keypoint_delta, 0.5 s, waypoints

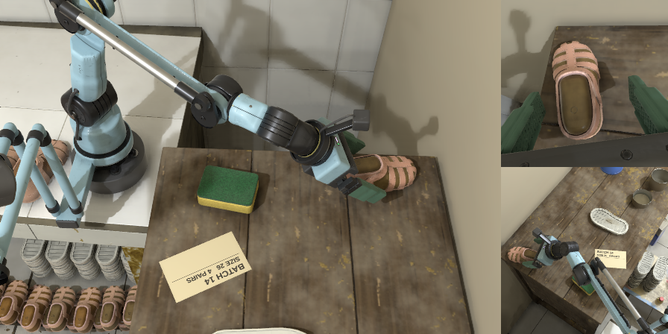R 194 720 530, 72 68 14, 20 0 -98, 94. Camera 769, 0 80 60, 100 0 0

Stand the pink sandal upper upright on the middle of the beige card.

R500500500513500436487500564
